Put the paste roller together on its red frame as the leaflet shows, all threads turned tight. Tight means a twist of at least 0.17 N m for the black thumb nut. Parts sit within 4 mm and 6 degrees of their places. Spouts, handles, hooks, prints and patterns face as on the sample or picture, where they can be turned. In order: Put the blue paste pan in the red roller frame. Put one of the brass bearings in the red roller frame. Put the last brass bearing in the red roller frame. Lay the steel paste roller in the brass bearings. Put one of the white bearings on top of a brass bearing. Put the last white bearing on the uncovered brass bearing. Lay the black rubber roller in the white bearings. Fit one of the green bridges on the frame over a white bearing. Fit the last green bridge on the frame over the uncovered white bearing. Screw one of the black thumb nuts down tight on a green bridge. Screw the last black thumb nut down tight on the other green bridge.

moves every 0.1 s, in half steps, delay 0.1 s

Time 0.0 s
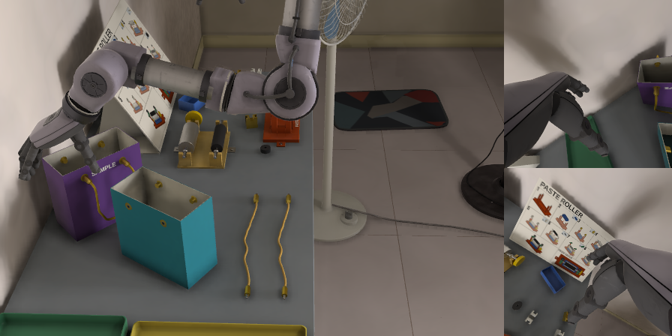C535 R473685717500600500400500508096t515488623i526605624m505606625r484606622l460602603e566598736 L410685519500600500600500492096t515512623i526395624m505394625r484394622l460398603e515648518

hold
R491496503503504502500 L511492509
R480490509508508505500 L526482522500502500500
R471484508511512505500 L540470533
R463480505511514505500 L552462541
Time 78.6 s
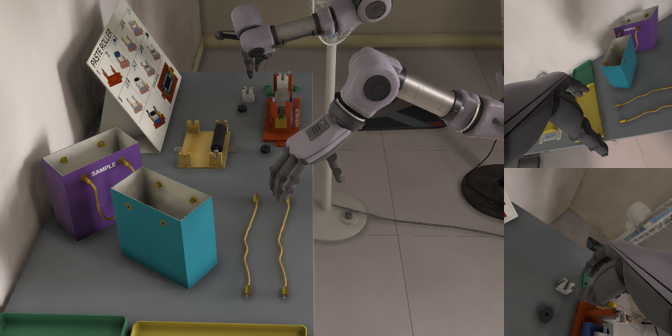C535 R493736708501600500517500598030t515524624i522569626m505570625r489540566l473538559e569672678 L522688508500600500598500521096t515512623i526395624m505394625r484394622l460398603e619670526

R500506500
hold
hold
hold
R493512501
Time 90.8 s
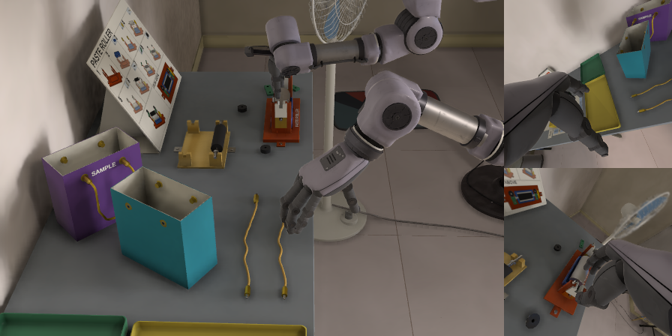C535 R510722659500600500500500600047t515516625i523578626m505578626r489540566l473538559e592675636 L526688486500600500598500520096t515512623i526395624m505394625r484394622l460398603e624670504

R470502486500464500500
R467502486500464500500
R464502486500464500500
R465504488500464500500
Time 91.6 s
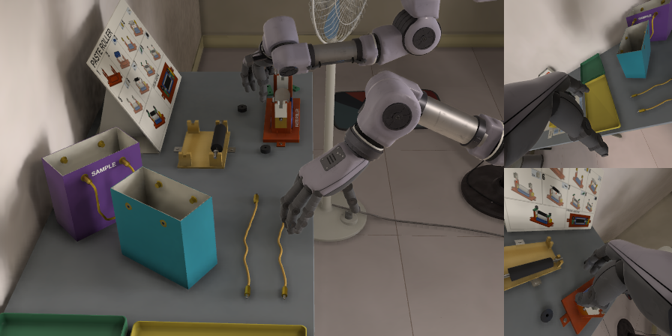C535 R496723653500600501449499586048t515515625i523578626m505578626r489540566l473538559e591675636 L526688486500600500598500520096t515512623i526395624m505394625r484394622l460398603e624670504

R468508488500464500500
R470510489500466500500
R468512488500464500500
R470514489500464500500
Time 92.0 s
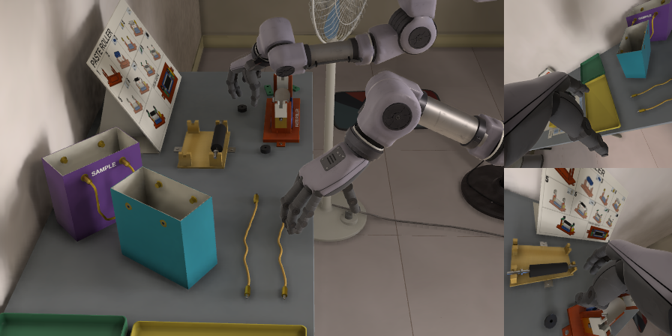C535 R489725651500600501428500569048t515515625i523578626m505578626r489540566l473538559e588675638 L526688486500600500598500520096t515512623i526395624m505394625r484394622l460398603e624670504

R470516489498466501500
R470516489498466501500
R471516488500464500500
R470518486500464500500
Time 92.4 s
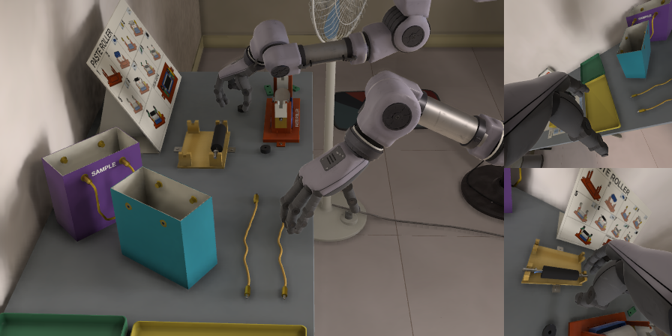C535 R482728648500600501412500548048t515515625i523578626m505578626r489540566l473538559e585675640 L526688486500600500598500520096t515512623i526395624m505394625r484394622l460398603e624670504

R471518488500466500500
R472518490498466501500
R471516488498466501500
R477512491500472500500
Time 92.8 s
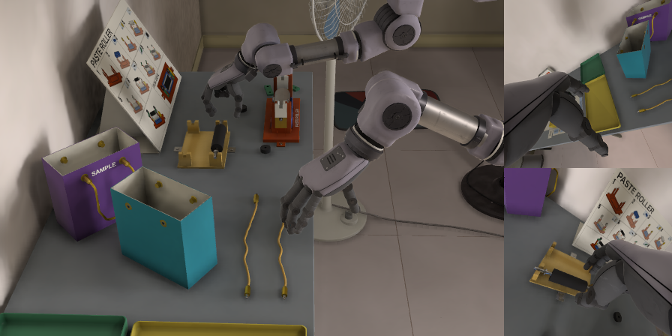C535 R476732645500600501403500522048t515515625i523578626m505578626r489540566l473538559e580675643 L526688486500600500598500520096t515512623i526395624m505394625r484394622l460398603e624670504

R483510493500480500500
R492506497500488500500
hold
hold
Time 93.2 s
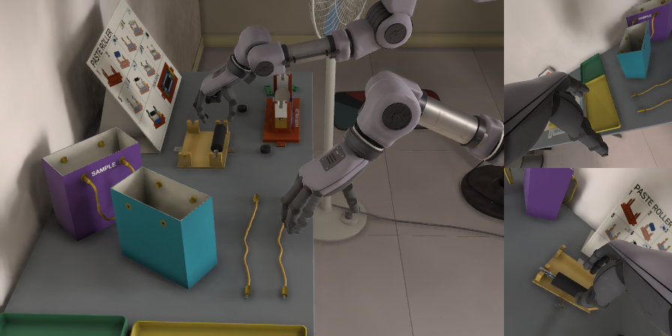C535 R472735644500600501400500506048t515515625i523578626m505578626r489540566l473538559e576674644 L526688486500600500598500520096t515512623i526395624m505394625r484394622l460398603e624670504

R500500500
hold
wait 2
R500516500
R500532500
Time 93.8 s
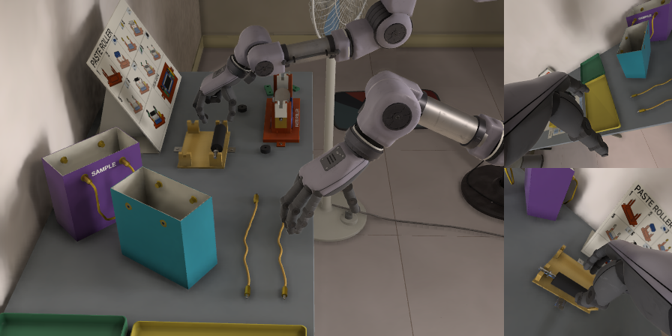C535 R472735644500600501400500506048t515515625i523578626m505578626r489540566l473538559e576674644 L526688486500600500598500520096t515512623i526395624m505394625r484394622l460398603e624670504

R499540498
R499540498
R502540499
R502538499
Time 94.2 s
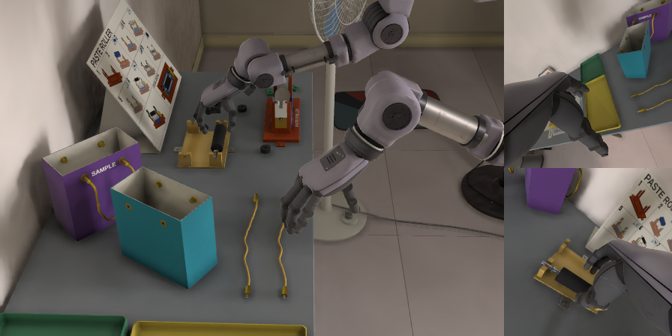C535 R471744644500600501400500506048t515515625i523578626m505578626r489540566l473538559e574674643 L526688486500600500598500520096t515512623i526395624m505394625r484394622l460398603e624670504

R500532500
R500524500
R500514500
hold
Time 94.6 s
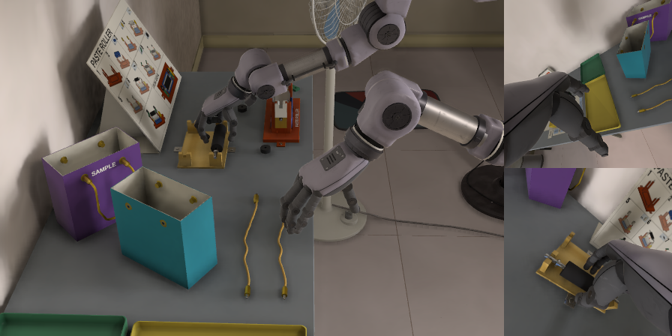C535 R472750644500600501400500506048t515515625i523578626m505578626r489540566l473538559e572674642 L526688486500600500598500520096t515512623i526395624m505394625r484394622l460398603e624670504

R500500500
hold
Rt500504500i500498500m500498500
Rt500507500i499494500m500494500
hold
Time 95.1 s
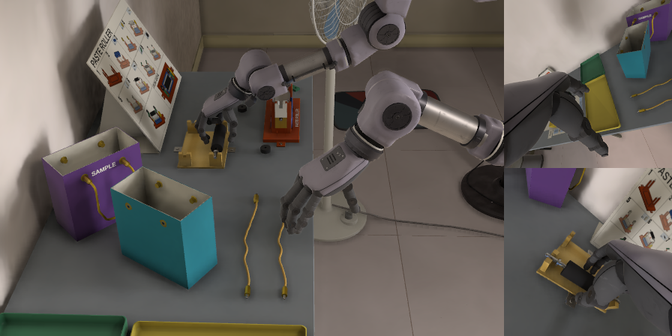C535 R472750644500600501400500506045t515517625i523577626m505577626r489540566l473538559e572674642 L526688486500600500598500520096t515512623i526395624m505394625r484394622l460398603e624670504

Rt500506500i499494500m500494500
Rt500505500i499494500m500494500
Rt500505500i499494500m500494500
Rt500505500i499493500m500494500
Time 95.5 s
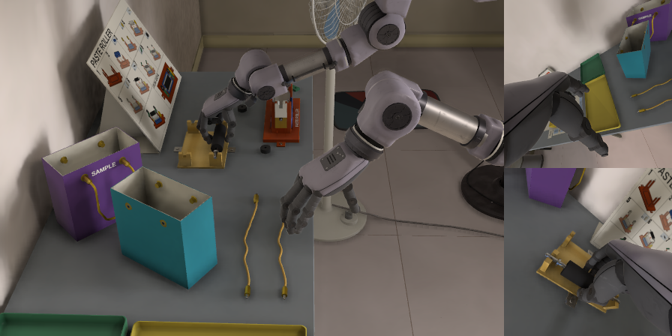C535 R472750644500600501400500506030t515525625i522569626m505569626r489540566l473538559e572674642 L526688486500600500598500520096t515512623i526395624m505394625r484394622l460398603e624670504

Rt500502499i500498499m500499499
Rt501510497i500495498m500496498r500500499
Rt502518495i499492498m500492497r500500497l500500498
Rt502522493i499488497m500489496
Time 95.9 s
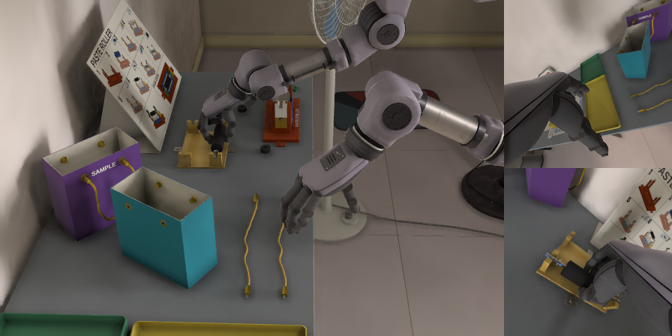C535 R472750644500600501400500506026t515526624i522567625m505568625r489540565l473538559e572674642 L526688486500600500598500520096t515512623i526395624m505394625r484394622l460398603e624670504

Rr500500497l500500497
Rt502521494m500489496r500500497
Rl500500498
Rr500500497l500500498
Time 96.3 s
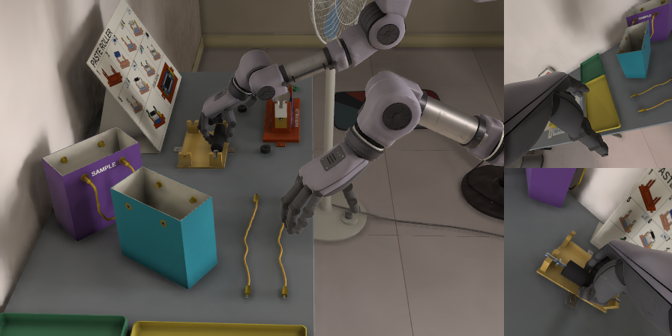C535 R472750644500600501400500506025t514527624i522567626m505567625r489540561l473538556e572674642 L526688486500600500598500520096t515512623i526395624m505394625r484394622l460398603e624670504

R500496500
R500478500r500501497l500501498
R500458500
R498432501
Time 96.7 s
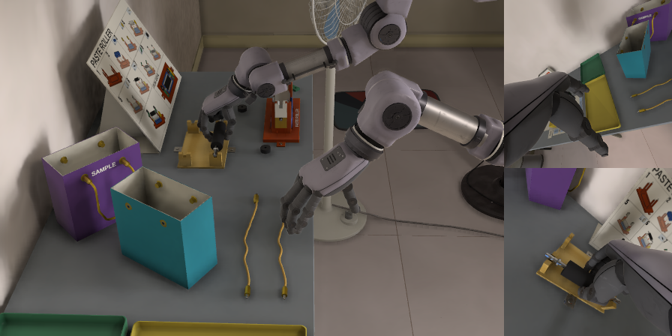C535 R472747644500600501400500506025t514527624i522567626m505567625r488541558l473538553e572674642 L526688486500600500598500520096t515512623i526395624m505394625r484394622l460398603e624670504

R498412501r500501499l500501498
R500412500
R500424500
R498442501r500501499l500501499
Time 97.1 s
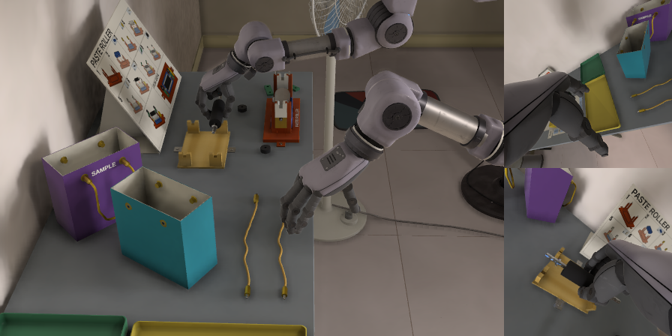C535 R472730644500600501400500506025t514527624i522567626m505567625r488542556l472539551e577674645 L526688486500600500598500520096t515512623i526395624m505394625r484394622l460398603e624670504

R498462501
R500484500
hold
hold
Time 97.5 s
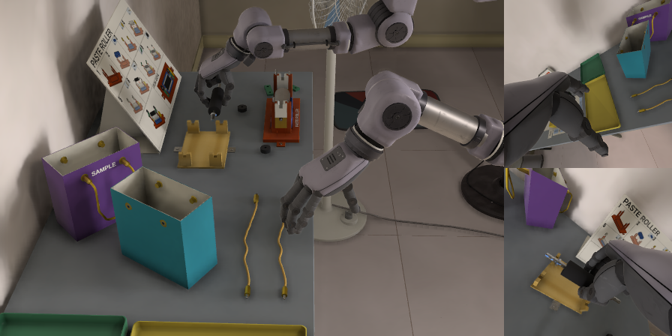C535 R472723644500600501400500506025t514527624i522567626m505567625r488543556l472540551e577674646 L526688486500600500598500520096t515512623i526395624m505394625r484394622l460398603e624670504

B499499500
B494494500
B485484500
B475474500
R504498507500500500500 B467465500
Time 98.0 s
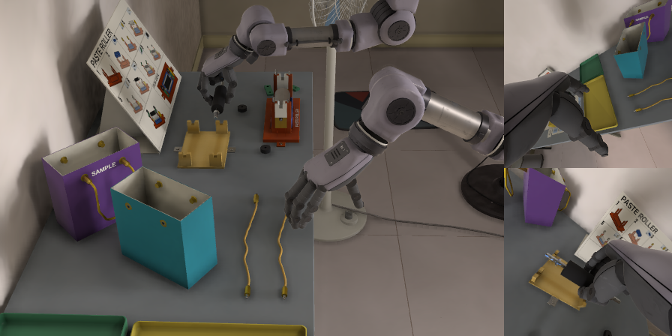C535 R475723648500600501400500506025t514527624i522567626m505567625r488543556l472540551e579674649 L529688491500600500598500520096t515512623i526395624m505394625r484394622l460398603e626670507

B462461500
B460459500
R500500500 B462461500
B469468500
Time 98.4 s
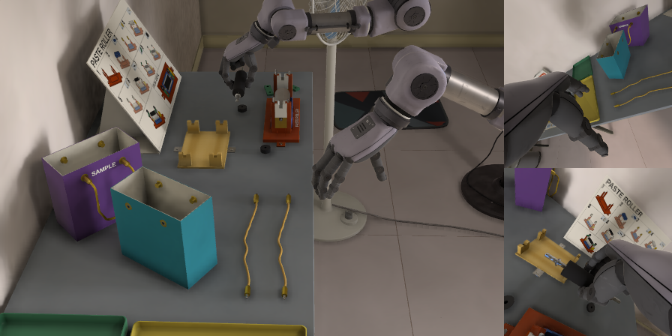C535 R488723669500600501400500506025t514527624i522567626m505567625r488543556l472540551e591674668 L542688512500600500598500520096t515512623i526395624m505394625r484394622l460398603e638670526

B478477500
B488487500
hold
hold
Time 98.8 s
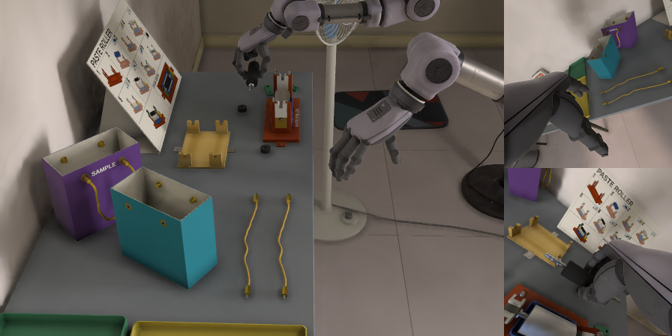C535 R495723680500600501400500506025t514527624i522567626m505567625r488543556l472540551e599674681 L549689523500600500598500521096t515512623i526395624m505394625r484394622l460398603e646670540

hold
hold
hold
hold
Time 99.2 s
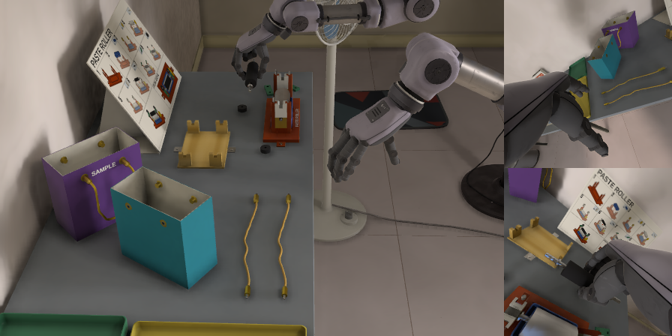C535 R494723679500600501400500506025t514527624i522567626m505567625r488543556l472540551e599674681 L548688521500600500598500520096t515512623i526395624m505394625r484394622l460398603e646670539

R524496500
R551494501
R574496500
R578498498
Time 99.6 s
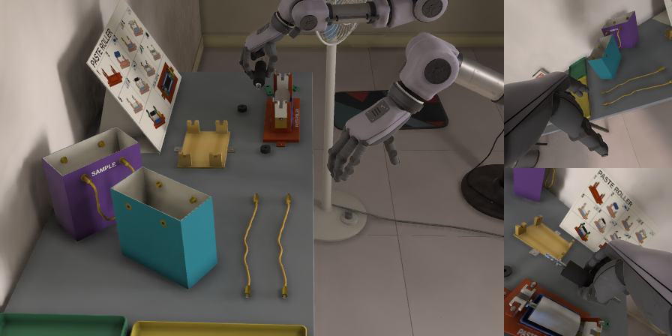C535 R501722679500600501400500506025t514527624i522567626m505567625r488543556l472540551e605674682 L548688522500600500598500520096t515512623i526395624m505394625r484394622l460398603e646670539

R564516500
R545534500
R521538500
R504530499
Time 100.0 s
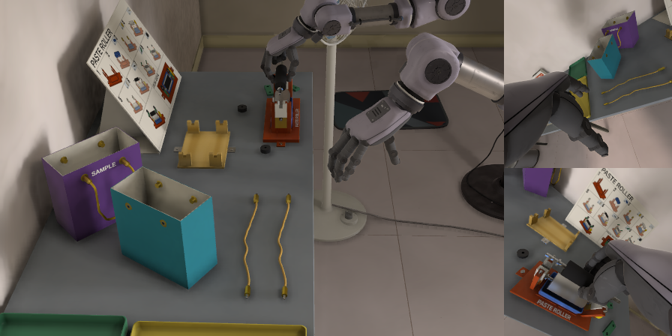C535 R514727679500600501400500506025t514527624i522567626m505567625r488543556l472540551e618674682 L548688522500600500598500520096t515512623i526395624m505394625r484394622l460398603e646670539

R499516498
R500506500
hold
hold
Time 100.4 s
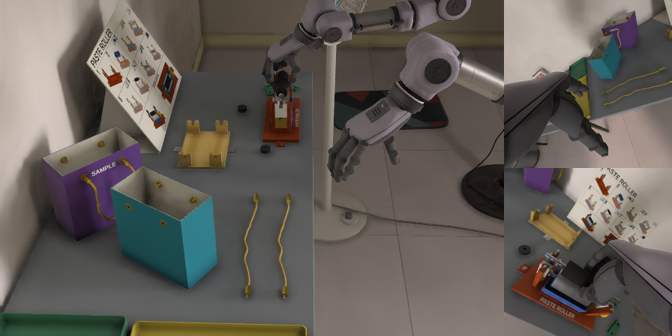C535 R514730679500600501400500506025t514527624i522567626m505567625r488543556l472540551e619674682 L548688522500600500598500520096t515512623i526395624m505394625r484394622l460398603e646670539

hold
R498506501
R498512501497500500500
R499516498
R499516498t503521493i499488496
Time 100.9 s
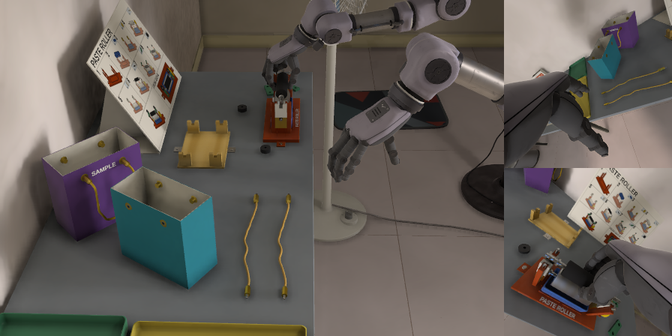C535 R514732679500600500400500506025t514527624i522567626m505567625r488543556l472540551e619674682 L548688521500600500598500520096t515512623i526395624m505394625r484394622l460398603e646670539

R500516500
R500514500
hold
hold
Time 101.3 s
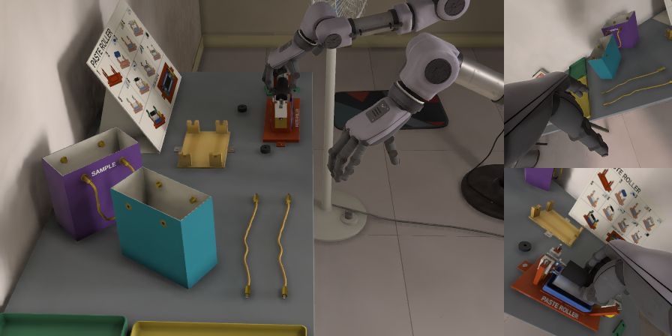C535 R514735679500600499400500506025t515527624i522566625m505567625r488543556l472540551e618674682 L548688522500600500598500520096t515512623i526395624m505394625r484394622l460398603e646670539

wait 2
R500500500t502511498i500494499m500495499
Rt500500501i500499500m500499500
Rt500499500i500501500m500501500
hold
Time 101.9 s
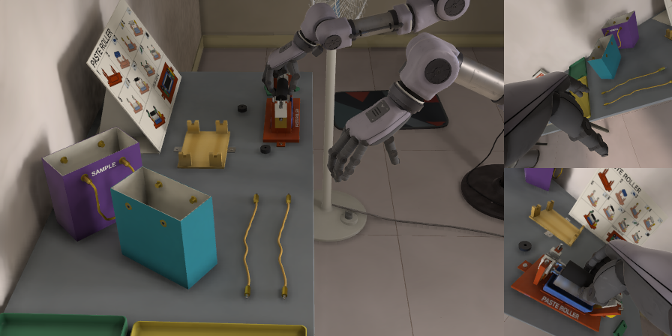C535 R514736679500600499400500506026t515525625i522567625m505567625r488543556l472540551e618674682 L548688522500600500598500520096t515512623i526395624m505394625r484394622l460398603e646670539

R501502502t500500499i500501500m500501500
Ri500501500m500501500
Rt500496500i500505500m500505500r500500501
R500500500t500493500i501507500m500507500r500498505l500499504
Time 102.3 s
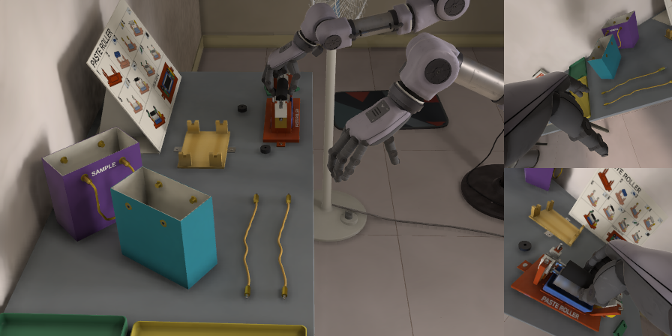C535 R514736679500600499400500506029t515524624i522568625m505569625r488543556l472540551e618674682 L548688522500600500598500520096t515512623i526395624m505394625r484394622l460398603e646670539

Rt500494500m500505500r500497506l501497505
Rt500497500r500498507l501498506
Rr500500505l500499505
Rr500500504
